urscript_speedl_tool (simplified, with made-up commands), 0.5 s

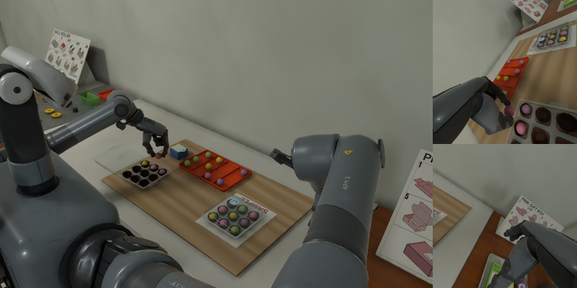R 230 507 583, -1 100 -1, 81 1 59, 96, tips 17 -13 122, 29 106 123, 6 107 125, -18 107 121. L -207 664 1121, 3 100 -1, -98 3 -17, 8, tips 17 -29 123, 25 -63 125, 6 -44 72, -13 -40 63. Camera 750, 0 49 87, 100 1 0

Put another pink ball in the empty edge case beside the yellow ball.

right: speedl(in_tool([0.000, 0.000, 0.000, 0.00, 0.00, 0.00]), a=5)
right: rq_move(0)
right: set_thumb([0.000, 0.000, 0.000])
right: set_index([0.000, 0.000, 0.000])
right: set_middle([0.000, 0.000, 0.000])
right: set_ring([0.000, 0.000, 0.000])
left: speedl(in_tool([-0.021, 0.143, 0.024, -0.06, -0.02, -0.21]), a=5)
left: rq_move(255)
left: set_thumb([0.000, 0.000, 0.000])
left: set_index([0.000, 0.000, 0.000])
left: set_middle([0.000, 0.000, 0.000])
left: set_ring([0.000, 0.000, 0.000])
